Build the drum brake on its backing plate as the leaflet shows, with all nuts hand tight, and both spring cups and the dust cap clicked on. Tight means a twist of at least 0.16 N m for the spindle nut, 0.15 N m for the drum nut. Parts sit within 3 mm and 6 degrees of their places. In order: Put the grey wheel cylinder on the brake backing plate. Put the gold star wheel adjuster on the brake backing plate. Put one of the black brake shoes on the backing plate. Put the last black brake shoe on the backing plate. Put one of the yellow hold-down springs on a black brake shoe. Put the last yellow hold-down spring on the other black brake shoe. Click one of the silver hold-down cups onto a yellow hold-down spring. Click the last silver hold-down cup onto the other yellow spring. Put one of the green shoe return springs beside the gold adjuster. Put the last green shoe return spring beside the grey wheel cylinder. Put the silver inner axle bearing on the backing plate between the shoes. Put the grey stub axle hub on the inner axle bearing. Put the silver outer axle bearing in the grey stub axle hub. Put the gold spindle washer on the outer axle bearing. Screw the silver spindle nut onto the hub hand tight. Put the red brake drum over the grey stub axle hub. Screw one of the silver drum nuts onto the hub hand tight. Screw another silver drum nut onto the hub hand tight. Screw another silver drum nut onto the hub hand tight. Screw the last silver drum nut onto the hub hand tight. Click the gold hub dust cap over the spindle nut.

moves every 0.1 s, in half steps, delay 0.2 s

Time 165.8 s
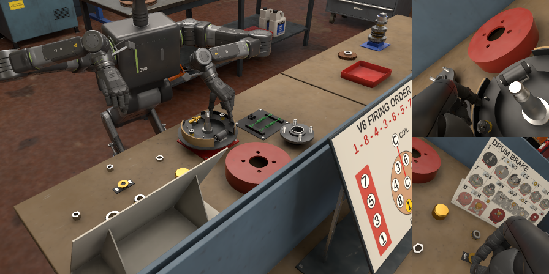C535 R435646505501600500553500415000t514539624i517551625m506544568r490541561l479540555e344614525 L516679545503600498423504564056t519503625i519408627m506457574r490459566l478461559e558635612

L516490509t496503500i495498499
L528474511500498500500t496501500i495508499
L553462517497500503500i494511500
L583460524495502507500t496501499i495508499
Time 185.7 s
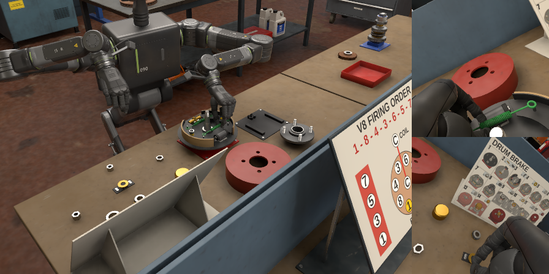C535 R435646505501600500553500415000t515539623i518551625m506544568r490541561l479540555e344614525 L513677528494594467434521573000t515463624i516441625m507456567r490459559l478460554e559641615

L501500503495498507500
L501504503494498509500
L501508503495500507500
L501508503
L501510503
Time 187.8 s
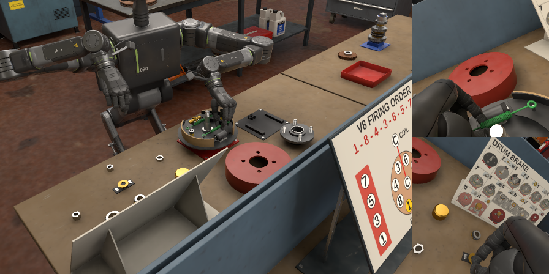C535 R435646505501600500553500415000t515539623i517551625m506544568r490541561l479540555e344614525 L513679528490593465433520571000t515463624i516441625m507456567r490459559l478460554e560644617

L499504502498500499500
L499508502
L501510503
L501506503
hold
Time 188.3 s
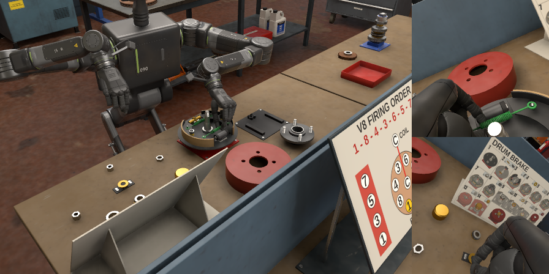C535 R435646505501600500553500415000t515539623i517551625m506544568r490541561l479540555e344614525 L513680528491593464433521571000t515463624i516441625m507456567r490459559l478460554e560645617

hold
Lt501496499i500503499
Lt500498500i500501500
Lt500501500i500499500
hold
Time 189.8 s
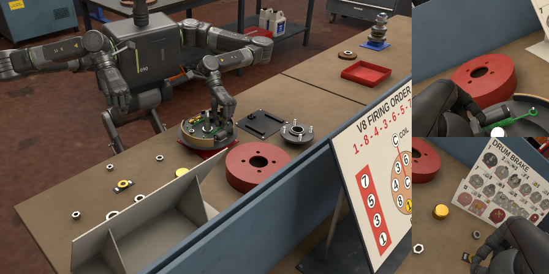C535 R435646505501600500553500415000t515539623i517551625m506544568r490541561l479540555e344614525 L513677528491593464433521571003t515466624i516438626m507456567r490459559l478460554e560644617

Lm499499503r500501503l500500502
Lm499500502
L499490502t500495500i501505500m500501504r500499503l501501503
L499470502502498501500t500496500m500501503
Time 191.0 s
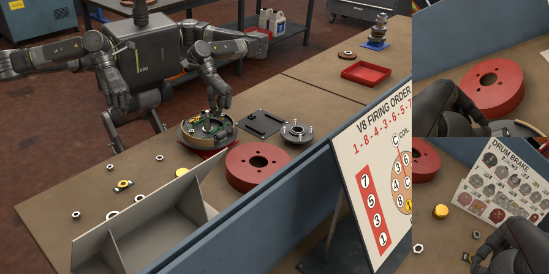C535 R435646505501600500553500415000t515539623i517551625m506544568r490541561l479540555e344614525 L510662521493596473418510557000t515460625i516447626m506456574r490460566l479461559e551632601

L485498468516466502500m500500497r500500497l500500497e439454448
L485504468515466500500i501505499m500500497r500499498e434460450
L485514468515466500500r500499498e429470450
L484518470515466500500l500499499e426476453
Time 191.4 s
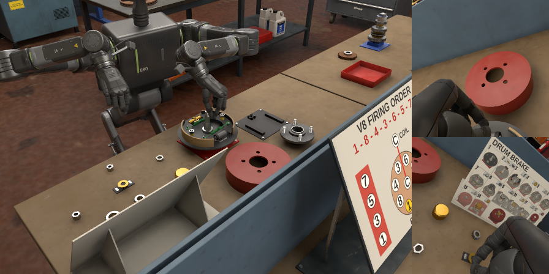C535 R435646505500600500553500415000t515539623i517551625m506544568r490541561l479540555e344614525 L507661515496599484407502537000t515460624i517449625m506456571r490460563l479460557e540623589

L484524470515466500500m500500499e422490454
L485530468513468499500t500496499e419504455
L487538473510472497500
L491544486505482498500i500503499
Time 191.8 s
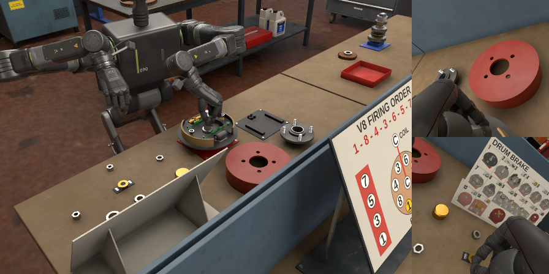C535 R435646505501600500553500415000t515539623i517551625m506544568r490541561l479540555e344614525 L504665508498600494401499514000t515461624i517449625m506456569r490459561l478460555e525619580

L498536495503490497500
L501520503i501503499
L501504503
hold
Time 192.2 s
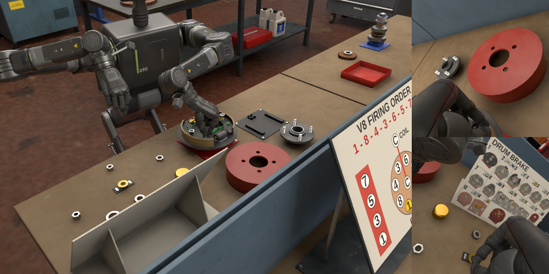C535 R435646505501600500553500415000t515539623i517551625m506544568r490541561l479540555e344614525 L502673504500600500400500500000t515461624i517450625m506456568r490459561l478460555e515623574

Li500502499
Lt500496499i500501500m500500501l501501501
Lm500500502r500500501
Lt500496499i500499500m500500502r500501502l500501501
L501504503t500495498i500502499r500500501
L501512503m500500499r500500499
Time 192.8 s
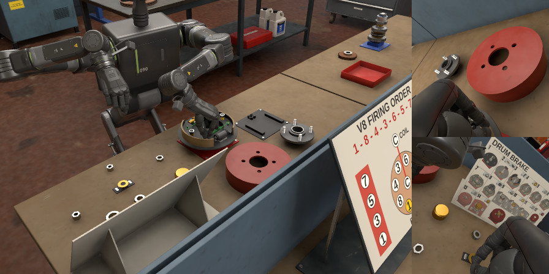C535 R435646505501600500553500415000t515539623i517551625m506544568r490541561l479540555e344614525 L502674504500600500400500499000t515461624i517450625m506456569r490459561l479460556e515624574

L501518503t500497499i500500499m501500500r499500500
L501518503t500496499m500500501
L501518503m500500501r500500501
L499518502
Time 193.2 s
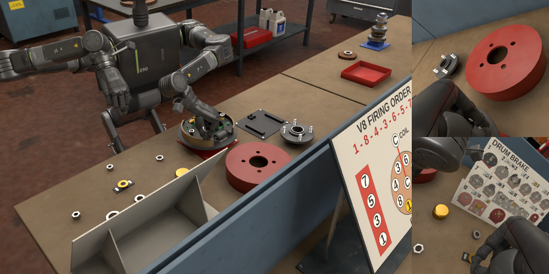C535 R435646505501600500553500415000t515539623i517551625m506544568r490541561l479540555e344614525 L502676504500600500400500499000t515462624i517451625m506456570r490459562l478461556e515625574

L501516503499500502500
L500514504
L502508512
L499504519i500499500
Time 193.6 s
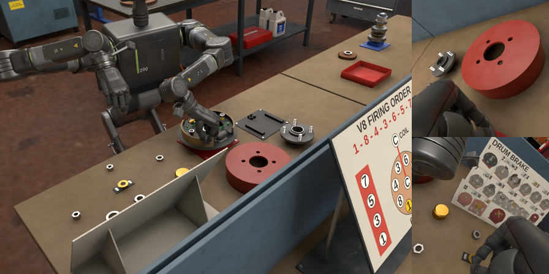C535 R435646505501600500553500415000t515539623i517551625m506544568r490541561l479540555e344614525 L502680504500600500400500499000t515462624i517451625m506456571r490459563l478461556e515627573

L501498518
Lt500496498l501500501
hold
hold
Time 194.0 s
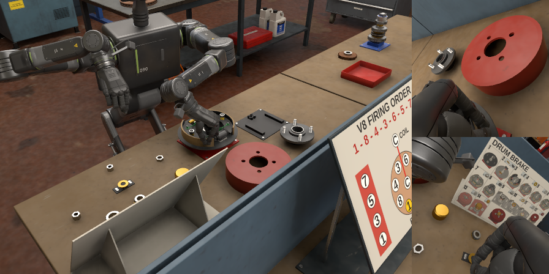C535 R435646505501600500553500415000t515539623i517551625m506544568r490541561l479540555e344614525 L502682506500600500400500499000t515462624i517451625m506456571r490459563l478461556e518628574

Lt500495499i501500500m500500499r500500499l500499499
L500492500
L500480494m500500498r500500498l500499498
L499468491i500499500
L500460494t500496498
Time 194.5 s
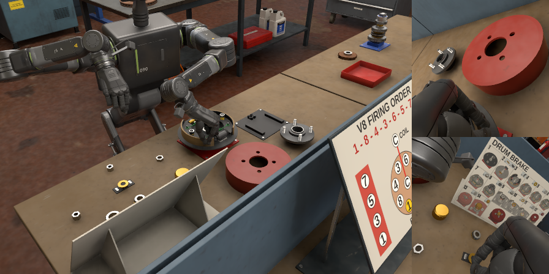C535 R435646505501600500553500415000t515539623i517551625m506544568r490541561l479540555e344614525 L502681506500600500400500499000t515462624i518451625m506456570r490459562l479460556e518628574

L499464497m500500501r500500501l501500501
L502478501r500500501
Lm500500501
Lm500500499r500500499l500500499
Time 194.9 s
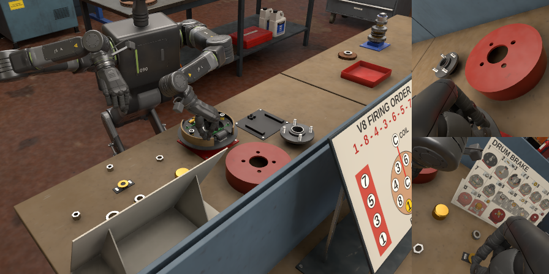C535 R435646505501600500553500415000t515539623i517551625m506544568r490541561l479540555e344614525 L502675505499600500400499499000t515462624i518451625m506456569r490459561l479460555e516625574

hold
R499498502
R499508487501500498500t500497501i499504501m500500501l500500501 L509492516500506500500e518488509
R497520464502502494500t500482502i498519503m500500503r500500502l500500502 L520484536498514499500e550478526
R495536438504504491500t500471501i498531501m500500505r500498503l500498503 L536474560498522499500e580456549
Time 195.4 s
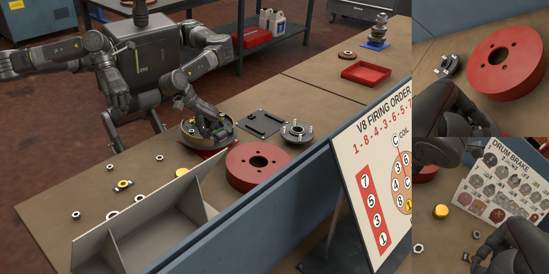C535 R435646505501600500553500415000t515539623i517551625m506544568r490541561l479540555e344614525 L502674505500600500400500499000t515462624i518451625m506456569r490459561l479460555e516625574

R492548417505504487500t500474500i499528499m500500505r500498503l500499503 L546468579500530500500e591434569
R489556403506504485500m500500502r500500502 L554464591502534501500e594432583
R488556400506506485500m500500501r500500502 L553462594502534501500e592448593
R489558399506506485500r500501501l500500501 L554462597502536501500
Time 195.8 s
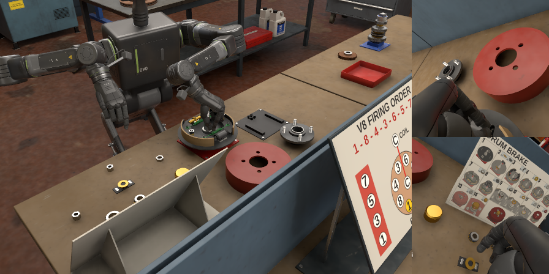C535 R434653493506600503551500414032t514514625i515579627m506543573r490539564l479539558e342619525 L508670514500600499401500514000t515462624i518451625m506456568r490459561l479460555e529616583

R491558398507506483500r500500501 L555462595502536501500
R491558398507506483500 L555462593500536500500
R491558399506506485500t501501500i500499500 L555462593500536500500
R491558399506504485500 L555462593500536500500t500496499i500498500e557494626
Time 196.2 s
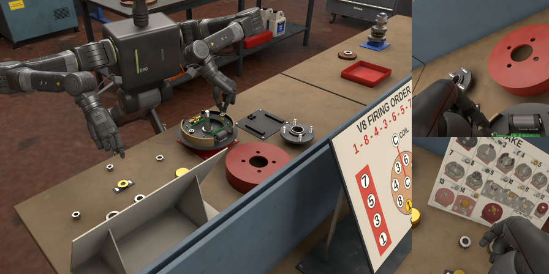C535 R433665473516598508548499412041t515508624i515585625m506543574r490540566l478539559e341624524 L519663533500600499407500537000t515462624i518451625m506456568r490459561l479460555e547609603

R489558399506504485500t500501500 L555462595502536501500i500498500
R490558401506506485500 L553462594502536501500i500498500
R492558406506506485500 L554464592502536501500i500498500
R496554429504504489500 L554464591500534500500i500498500
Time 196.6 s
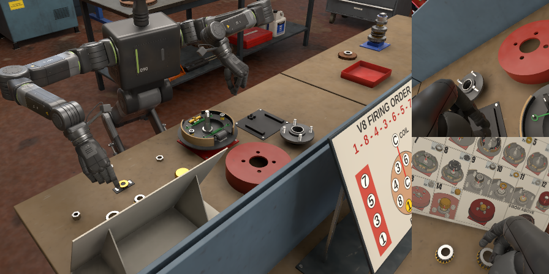C535 R431677453526596513546500411040t515509624i515584625m506543574r491540566l478539559e347628520 L530656551500600499419501559000t515462624i518451625m506456568r490459561l479460555e560608628

R497546454503504493500e539520479 L553466588500532500500i500498500
R499526480 L541470575500528500500i500498500
R500508494 L530478555500522500500i500498500
L518486531i500498500
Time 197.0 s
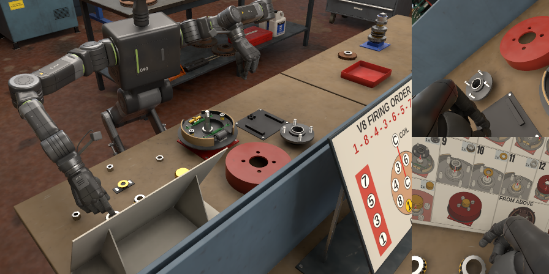C535 R430688438534593517543501410040t515509624i515584625m506543574r491540566l478539559e357633514 L540649569500600499436501576000t515462624i518451625m506456568r490459561l479460555e565615656

L508494512i500498500
Li500498500
Li500498500
Li500498500
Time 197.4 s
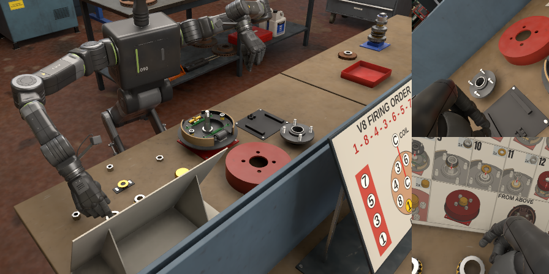C535 R430690437534593516542500409040t515509624i515584625m506543574r491540566l478539559e358633514 L545646576500600499443501582000t515462624i519451625m506456568r490459561l479460555e564619667

L499498504500502500500t500497499i500498500
Li500498500
R500496504 Lt500497498i500498500
R502494505 Li500498500
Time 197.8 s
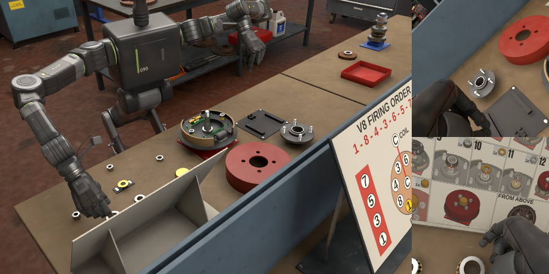C535 R430690437534593516542500409040t515509624i515584625m506543574r491540566l478539559e358633514 L544646576500600499444501583000t515462624i519451625m506456568r490459561l479460555e564619666

Li500498500
Li500498500
R499498502 Li500498500
Lt500496499i500498500
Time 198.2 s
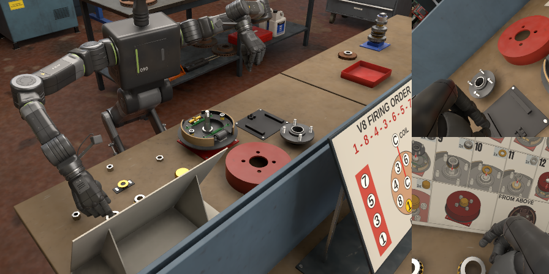C535 R430689437534593516542500409040t515509624i515584625m506543574r491540566l478539559e358633514 L544646576500600499444501583000t515463623i519451625m506456568r490459561l479460555e564619667

R499502502 Li500498500
R502516501500498500500 Li500498500
R502530501 Li500498500
R502536501 Li500498500
R499532502497500501500 Li500498500
R499518502 Li500498500
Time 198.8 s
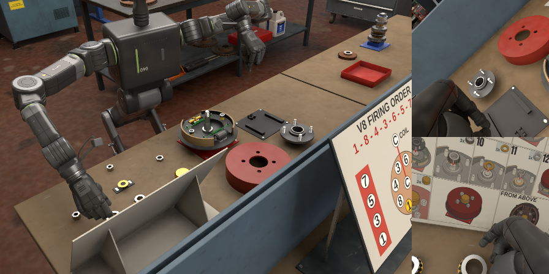C535 R430693437534593516543500410040t515509624i515584625m506543574r491540566l478539559e358635513 L544646576500600499444501583000t515463623i519451625m506456568r490459561l479460555e564619666

Li500498500
Li500498500
Li500498500
Li500498500
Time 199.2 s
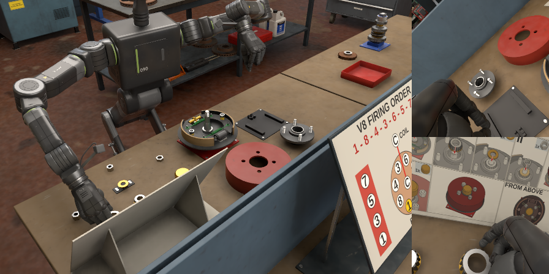C535 R430697437534593516543499410040t515509624i515584625m506543574r491540566l478539559e359636513 L544646576500600499444501583000t515463623i519451625m506456568r490459561l479460555e564619667

Li500498500
Rt500503500i500497500 Li500498500
Rt500504500i500495500 Li500498500
Rt500504500i500495500 Li500498500
Rt500504500i500495500 Li500498500
Rt500504500i500495500 Li500498500
Rt500504500i500495500 Li500498500
Rt500504500i499500500 Li500498500
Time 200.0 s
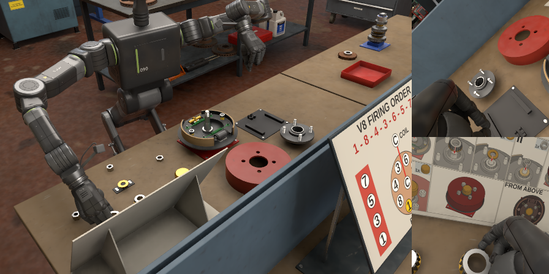C535 R430697437534593516543499410033t515513624i515579626m506543574r491540566l478539559e359636513 L544646576500600499444501583000t515463623i519451625m506456568r490459561l479460555e564619667

Rt500499500i500499500 Li500498500
Rt501506499i501492499m500500499r500501499
Rt501512498i502485497m500500497r500500497l501501498
Rt501518497i502482496
Rm500500497r500500497l501501497
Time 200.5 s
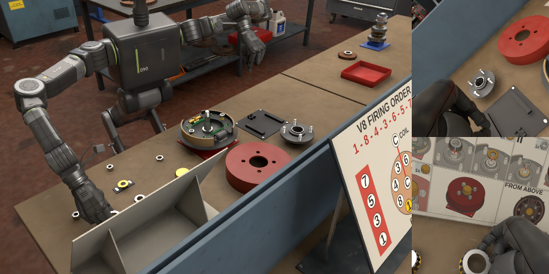C535 R430697437534593516543499410029t515516624i515575626m506543574r491540566l478539559e359636513 L544646576500600499444501583000t515463623i519451625m506456568r490459561l479460555e564619667

R499494502t501518497i501483497m500500497r500500497
R499484502m500500497l500500498
R499470502m500500497r499500497l500500498
R501448503
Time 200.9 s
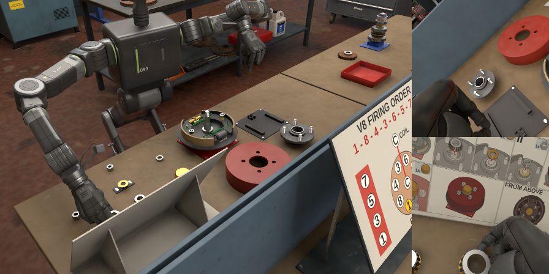C535 R430697437534593516543500410027t515517624i515574625m506543570r491540562l479540556e359636513 L544646576500600499444501583000t515463623i519451625m506456568r490459561l479460555e564619667

R502428505m500500497r500501497l500501498
R507408514500496500500e491462505
R519400527500494500500i503483496m500500497r500501498l500501498
R536412549499488502500
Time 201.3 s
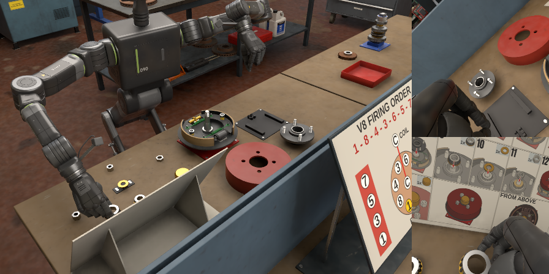C535 R430689437534593515543499410027t515517624i514574626m506543567r490540559l479540554e357634514 L544646576500600499444500583000t515463623i519451625m506456568r490459561l479460555e564619667

R552430570499484502500
R561450585499480502500m500501499r500501499l500501499
R566460589499478502500e496480505
R568464589499476502500e504480501
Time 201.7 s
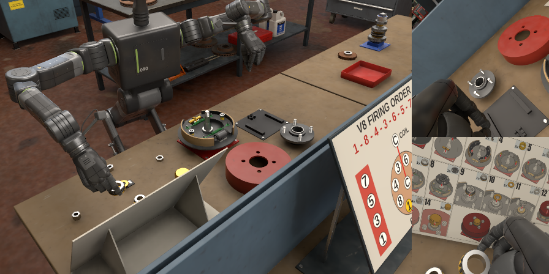C535 R437672446532593517549499413027t515517624i516573625m506543564r490541557l478541552e355627515 L544646576500600499444500583000t515463623i519451625m506456568r490459561l479460555e564619667

R570464590499476502500r499502499e512482496 Li499498500
R569464592499478502500e515480495
R567466591500478500500e519480495
R567466591500478500500e525480493
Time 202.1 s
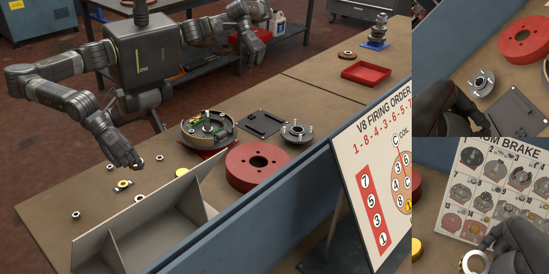C535 R450665463528594521562499422027t515517624i516573625m506544563r490542556l478542551e356623516 L544646576500600499444500583000t515463623i519451625m506456568r490459561l479460555e564619666

R567472591500476500500e532480491 Li500498500
R569480592500476500500 Li500498500
R571484593502476501500 Li500498500
R570490595502478501500 Li500498500
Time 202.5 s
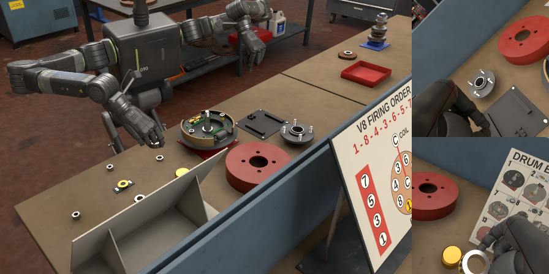C535 R463659481523594524573499432027t515517624i516573625m506544563r490543556l478542551e360619514 L544646576500600499444501583000t514463623i518451625m506456568r490459561l479460555e564619666

R568496594503478499500e550484488 Li500498500
R570498595501476498500e556484488 Li500498500
R568498594501476498500t503518497e560484490 Li500498500
R568500594503478499500e565490489 Li500498500
